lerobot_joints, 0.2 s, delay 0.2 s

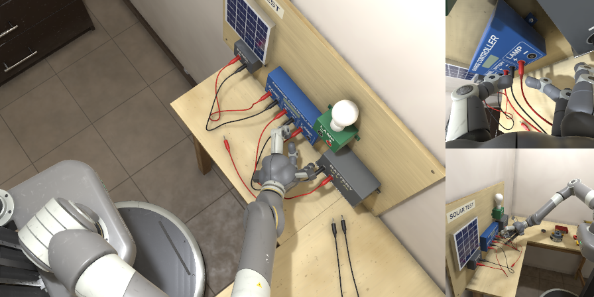R joints 73 77 53 120 99 19 -53, 645 -6 137, 72 58 -39, 6 -61 -79, 22, tips 0 -25 158, 30 111 168, 0 21 160, -30 109 169. Torso joints 844. Base. Camera 272 -275 1388, 15 26 -95, 85 -52 0
{"j1.pos": 72.5, "j2.pos": 76.9, "j3.pos": 52.8, "j4.pos": 119.8, "j5.pos": 99.1, "j6.pos": 19.2, "j7.pos": -53.1, "grip.pos": 15, "thumb_x.pos": 0.0, "thumb_y.pos": -24.9, "thumb_z.pos": 158.2, "index_x.pos": 30.3, "index_y.pos": 110.9, "index_z.pos": 167.7, "middle_x.pos": 0.0, "middle_y.pos": 20.5, "middle_z.pos": 160.4, "ring_x.pos": -30.3, "ring_y.pos": 109.1, "ring_z.pos": 168.7, "t1.pos": 844.1, "forward.pos": 0.0, "left.pos": 0.0, "turn_left.pos": 0.0}

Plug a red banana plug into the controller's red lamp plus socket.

{"j1.pos": 83.2, "j2.pos": 68.6, "j3.pos": 58.2, "j4.pos": 131.0, "j5.pos": 95.7, "j6.pos": 17.3, "j7.pos": -46.4, "grip.pos": 15, "thumb_x.pos": 0.0, "thumb_y.pos": -23.9, "thumb_z.pos": 157.9, "index_x.pos": 30.3, "index_y.pos": 125.0, "index_z.pos": 155.7, "middle_x.pos": 0.0, "middle_y.pos": 21.6, "middle_z.pos": 160.1, "ring_x.pos": -30.3, "ring_y.pos": 124.6, "ring_z.pos": 157.1, "t1.pos": 844.4, "forward.pos": 0.0, "left.pos": 0.0, "turn_left.pos": 0.0}
